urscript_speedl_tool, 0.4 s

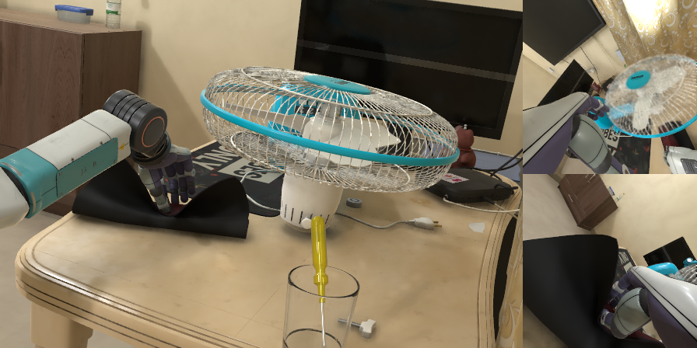R -116 380 1025, 28 94 17, 0 -17 98, 11, tips 15 36 121, 21 62 123, 4 62 123, -13 61 120, -28 63 108. L -103 21 1080, 0 100 0, -92 0 -40, 93, tips 15 10 122, 21 -103 119, 4 -105 123, -13 -106 119, -28 -102 98. Camera 402, 3 29 96, 99 -12 0

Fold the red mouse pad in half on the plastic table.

speedl(in_tool([-0.001, 0.016, 0.000, 0.00, 0.00, 0.00]), a=5) # right
rq_move(174) # right
set_thumb([-0.001, -0.021, 0.000]) # right
set_index([0.000, 0.006, -0.001]) # right
set_middle([0.000, 0.006, -0.001]) # right
set_ring([0.000, 0.008, 0.000]) # right
set_little([0.000, 0.009, 0.000]) # right
speedl(in_tool([0.000, 0.000, 0.000, 0.00, 0.00, 0.00]), a=5) # left
rq_move(0) # left
set_thumb([0.000, 0.000, 0.000]) # left
set_index([0.000, 0.000, 0.000]) # left
set_middle([0.000, 0.000, 0.000]) # left
set_ring([0.000, 0.000, 0.000]) # left
set_little([0.000, 0.000, 0.000]) # left
